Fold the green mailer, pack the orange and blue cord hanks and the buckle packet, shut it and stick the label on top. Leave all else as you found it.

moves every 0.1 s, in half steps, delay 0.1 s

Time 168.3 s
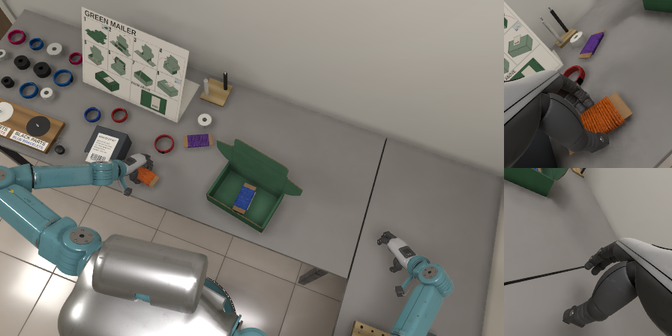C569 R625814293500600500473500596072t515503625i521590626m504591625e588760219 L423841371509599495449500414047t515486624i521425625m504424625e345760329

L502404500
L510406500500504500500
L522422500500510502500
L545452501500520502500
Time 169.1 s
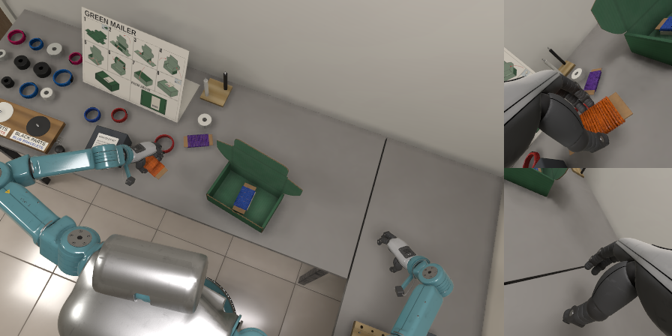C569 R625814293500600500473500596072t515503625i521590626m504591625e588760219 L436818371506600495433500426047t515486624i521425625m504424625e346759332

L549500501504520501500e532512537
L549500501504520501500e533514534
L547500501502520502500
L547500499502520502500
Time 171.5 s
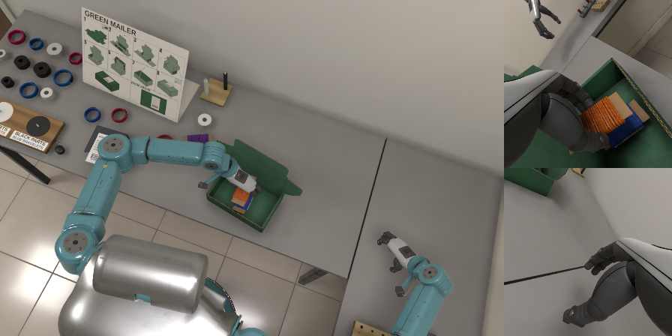C569 R625814293500600500473500596072t515503625i521590626m504591625e588760219 L513822349505599509409501541047t515486624i521425625m504424625e418774360

L504568497500502500500
L500558500
L500542500
L498522500
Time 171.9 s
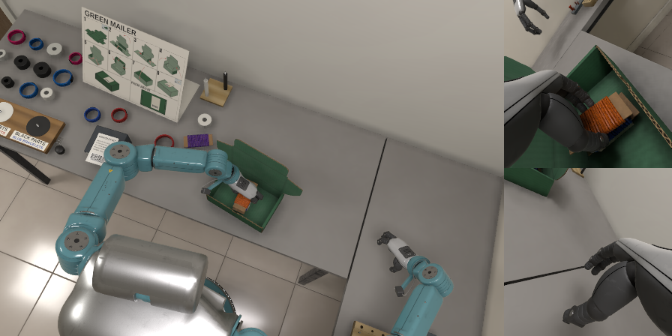C569 R625814293500600500473500596072t515503625i521590626m504591625e588760219 L514835348505599509410501543047t515486624i521425625m504424625e420781357

hold
hold
hold
R481492508501502504500t500504500i500496500m500495500 Lt501491499i500505499m500503499
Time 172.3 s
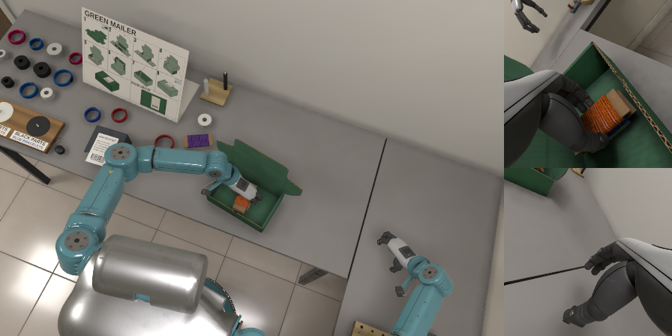C569 R625814293500600500473500596072t515503625i521590626m504591625e588760219 L514837348505599509410501543047t515486624i521425625m504424625e420782357

R461480518502506508500t500510500i500490500m500489500 Lt499500500i500501500m500501500
R437468531503510514500t500511500i500490500m500488500 Lt500501500i500499500m500499500
R420462538503514518500t500510500i500489500m500488500 Lt500501500i500498500m500498500
R410458542504514520500t500510500i500488500m500488500 Lt500501500i500498500m500497500
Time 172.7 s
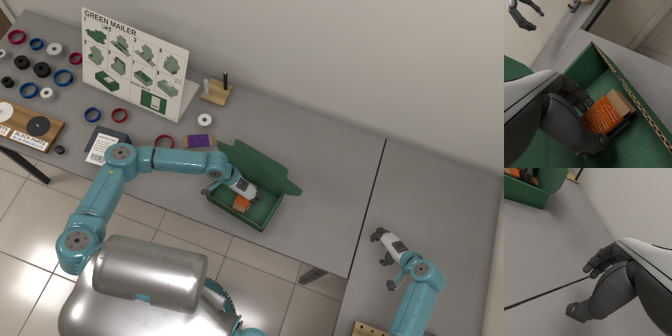C569 R615809298493600501478497597053t515512625i521580626m504580626e587759216 L514837348505599509410501543050t515488624i521424625m504423626e420782357

R408456542504514520500t500509500i500495500m500495500 Lt500502500i500497500m500497500
R408456542504514522500t500508500i500494500m500495500 Lt500508500i500491500m500491500
R408456542504514522500t500508498i500492498m500496499 L500502500t500512500i500486500m500487500
R408456542504514520500t500501500i500497500m500498500 L499506496504500497500t500515500i500482500m500483500
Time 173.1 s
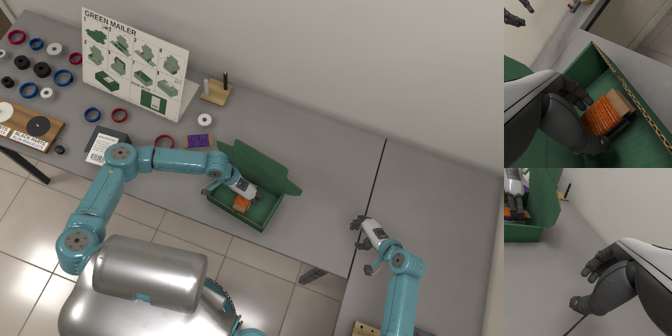C569 R595800307479598506489492599034t515522625i521571626m504571626e587757214 L514837348505599509410501543061t515493624i521417626m504416626e420782357

R408456542504514520500t500505499i500496499m500498499e502490510 L496512493507500495500t500516499i500483500m500482500
R408458542502514522500t501513497i499492498m500496499e503488514 L492518489509500494500t500512498i500488499m500485499
R409458544504516522500t500500501i500501500m500501500e503490518 L491518487509500494500i500492498
R411458546506518521500t500496501i500504501m500501501e503492526 L494520489509500496500t500503499
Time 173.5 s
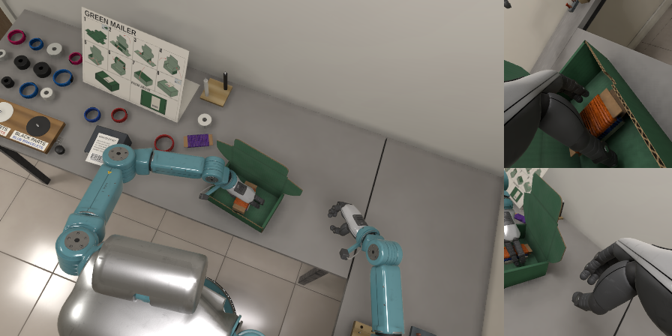C569 R576791316466594510500489599019t516531623i521563624m504567624e587756216 L513840346508599514410502543096t515510623i522397625m504396625e418783356

R416456549509518523500 L496518493507500496500m500499500
R431458552511522524500 L497520494
R446462556515526524500 L498524498
R460464555518528521500 L500524500
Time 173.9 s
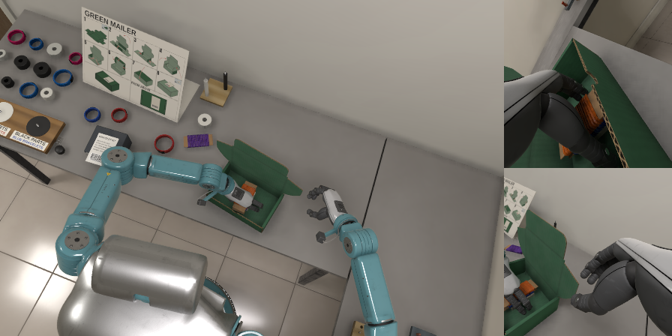C569 R559782327455586522517484597029t515525624i521569625m504569626e588754221 L512844345510598518410502543096t515512623i522394624m504394625e416786355

R470466553518530521500 L500522500
R476468554518530521500 L498524500t500498501
R478472553518528519500 Lt501497501
R482478544515522515500 Lt501496501
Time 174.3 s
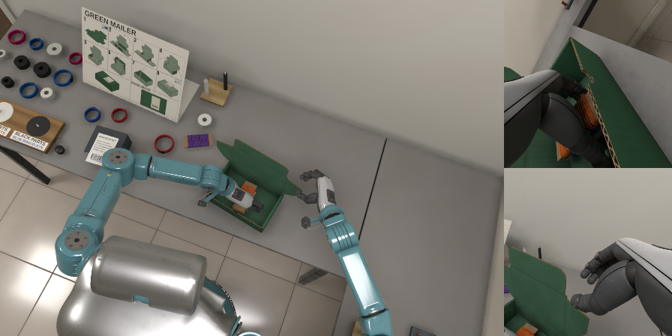C569 R552774339450575543539475589030t515524624i521569625m504569626e588754227 L513845345511598518410503543096t514515622i521394624m504395625e416787355

R486482533513516512500e500504522 Lt501495502m500498501
R496490519508510509500e500500512 Lt502494502m500497501
Le500504500
Lt502493502
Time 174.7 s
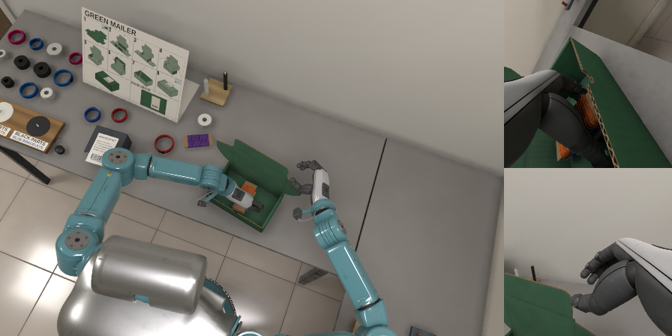C569 R549771345449568553550472582030t515524624i521569625m504569626e588755232 L513845345512598518410503543096t514515622i521394624m504395625e416787355

R502502502 Li500502500m501497500
Lt502492502i500503500
Li500504501m501496500
Li500506502
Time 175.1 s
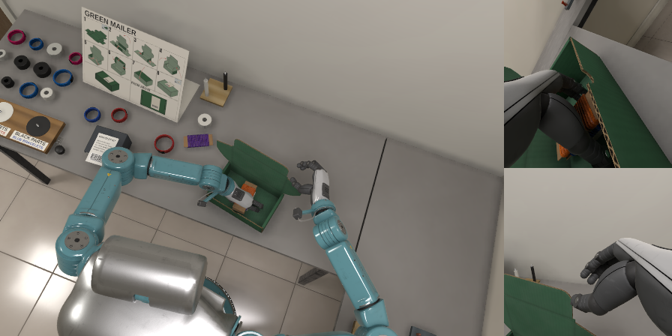C569 R550771345449568554550472582030t515524624i521569625m504569626e588755232 L513845345511598518410502543096t515515622i521395623m504394625e416786355

Lt503491503i500508503
R505504505 Li500510503
Lt503490502i500511503
Lt503490502i500512503m500500501
Lt503491502i500512503m500502500
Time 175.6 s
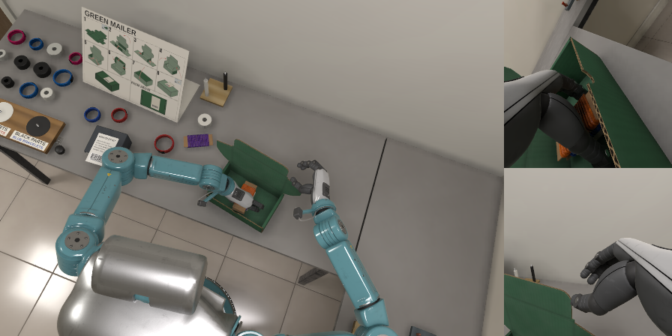C569 R550771345449568554550472582030t515524624i521569625m504569626e588755232 L513845345512598518410503543096t515515622i521396625m505391625e416786355

Li500513503
Lt503494501i500513503m499503500
hold
hold
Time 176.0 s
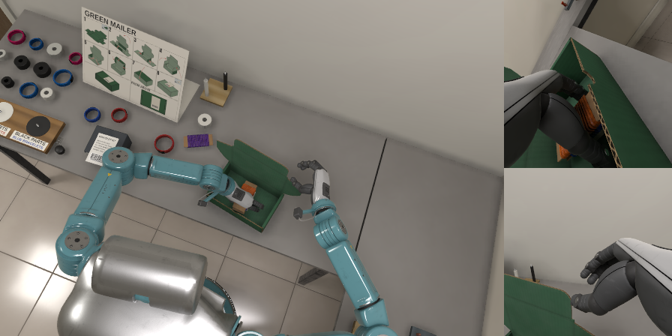C569 R550771345449568554550472582030t515524624i521569625m504569626e588755232 L513844345511598518410502543096t514513622i520397625m504393625e417786355

hold
hold
Lt504495501
Li501512502
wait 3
Lt504494502i501512503
